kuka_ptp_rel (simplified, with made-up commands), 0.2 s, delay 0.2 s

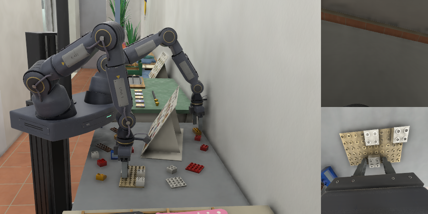R joints -22 65 -15 111 -32 11 15, 390 -98 26, 0 0 -100, 51 -86 0, 46. L joints 36 50 -10 83 -15 29 14, 444 523 50, 7 6 -100, 68 -74 0, 78. Torso joints 589. Base. Camera 1013 -968 619, -46 84 -29, 87 49 4

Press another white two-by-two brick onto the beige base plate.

R: PTP_REL {A1 0.27, A2 -2.27, A3 2.58, A4 -1.58, A5 -0.57, A6 4.57, A7 -2.55}
L: PTP_REL {A1 0.00, A2 0.04, A3 0.01, A4 -0.06, A5 0.00, A6 0.04, A7 0.00}
